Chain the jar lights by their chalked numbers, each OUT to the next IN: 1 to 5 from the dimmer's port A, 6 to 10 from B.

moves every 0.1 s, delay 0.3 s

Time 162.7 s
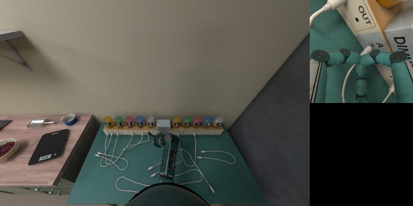C542 R512686362502573568588466534000t500490638i504503635m491505638e510646265 E517543

R501498515t500523479i477486473m528484468
R501499514
hold
R501499507
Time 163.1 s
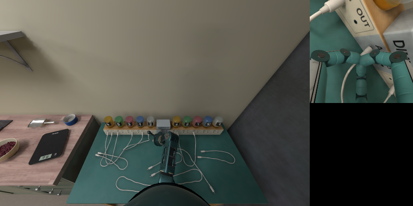C542 R512686365502574568588466534000t500490638i504503635m491505638e511645269 E517543

R501499503
hold
R500499503
R500499503
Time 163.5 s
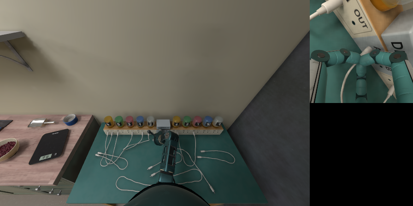C542 R512686365502574568588466534000t500490638i504503635m491505638e511645268 E517543

hold
Rm527484468
R500500501t500516485i484491482m521488477
R500500500t500502494i499499495m506497491
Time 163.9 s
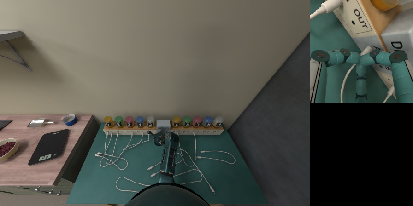C542 R512686364502573568588466534000t500490638i504503635m491505638e511645267 E517543

R500500499t500492498i511506501m494504498
R500499497t500490499i512507502m492505499
R500498494t500490502m491505501
R500497494t500496501m495503501
R500493493t500500501m499501501
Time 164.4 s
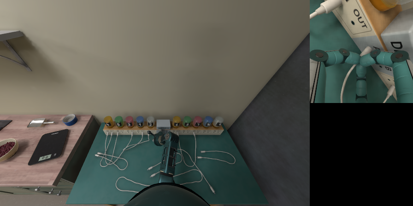C542 R512686363502573568588466534008t500486635i509505634m489506635e510646266 E517543

R500489491t500501500
R500485487m501500500
R500483484
R502487485499505500500
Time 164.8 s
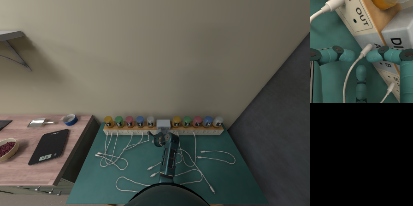C542 R512684361502573568588466534023t500480637i516509636m483510637e510646264 E517543

R504492489499510500500
R507496490499515501500
R512496488499518501500
R515497485498520501500
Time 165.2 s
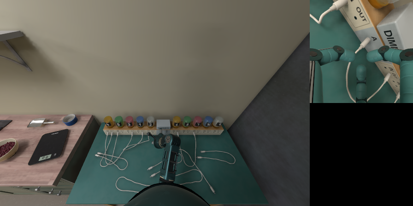C542 R512678355505574568589466530022t500480636i516510636m483510637e509647259 E517543

R517498483499520501500
R519499482499520501500
R521499482499520501500
R522499482499520501500
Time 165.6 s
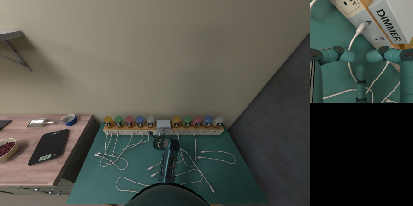C542 R518677349521575562595468507022t500480636i516510636m483510637e507648252 E517543

R523500481499520501500
R523500480498520501500
R523500480498520501500
R524501480499520501500
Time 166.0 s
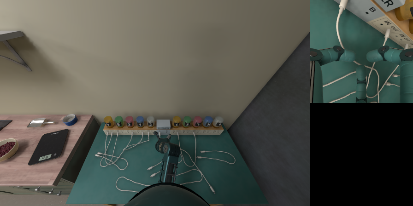C542 R527677341536577553593470480022t500480636i516510636m483510637e506648246 E517543

R524501480499520500500
R524501480499520500500
R524501479499520501500
R524502479499520501500
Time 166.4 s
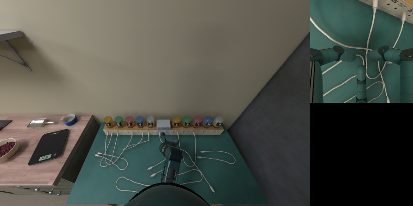C542 R539677331550578537583471452022t500480636i516510636m483510637e504648242 E517543

R524502479499520500500
R523501479499520500500
R523501479499520500500
R523502479500520500500
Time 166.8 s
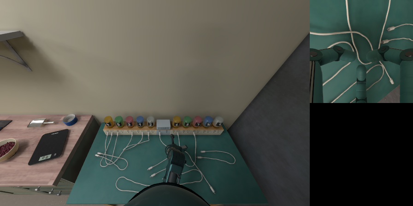C542 R548678323556579523568471433022t500480636i516510636m483510637e503648240 E517543

R523502479500520500500
R522502478499520500500
R522502479499520500500
R521503479499520500500
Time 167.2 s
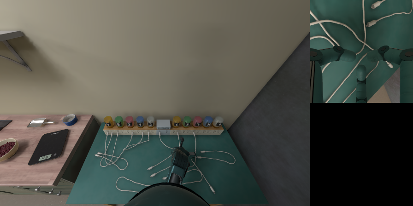C542 R558678314560580506546471416022t500480636i516510636m483510637e503648240 E517543

R521503479500520500500
R520503480500520500500
R520504480500520500500
R519504481500520500500
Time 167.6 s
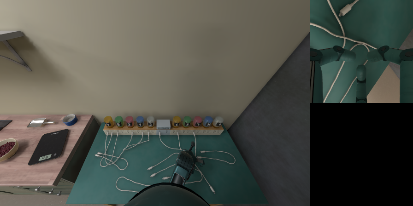C542 R566679304558580487521470407022t500480636i516510636m483510637e504648242 E517543

R517505481500520500500
R516505482500520500500
R514507483499520500500
R512506487500517500500
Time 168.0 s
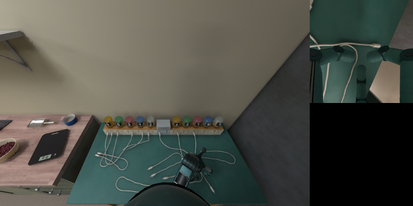C542 R574681295552581472493471405022t500480636i516510636m483510637e506649245 E517543

R509506490500514500500
R506505493500510500500
R503504496500507500500
R501502498
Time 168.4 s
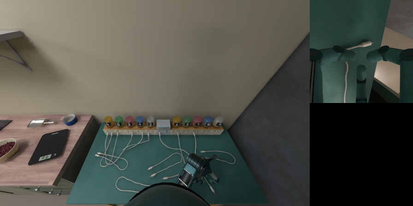C542 R580684288542581459468471410022t500480636i516510636m483510637e508648248 E517543

hold
hold
hold
R505506494500501500500
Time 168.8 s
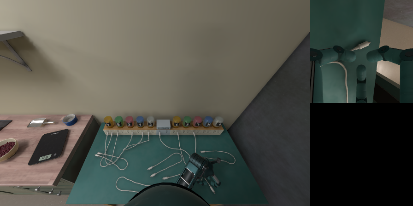C542 R581685287538581455461471413022t500480636i516510636m483510637e509648249 E517543

R511512489
R512516488500502500500
R510515491
R506513495
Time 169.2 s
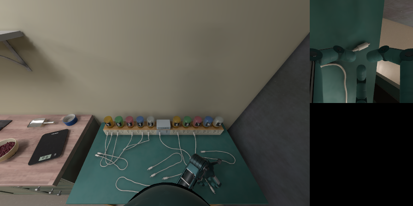C542 R584688284538581455460470413022t500480636i516510636m483510637e509648249 E517543

R502511498500500499500
R500510500
R500509500
R500506500
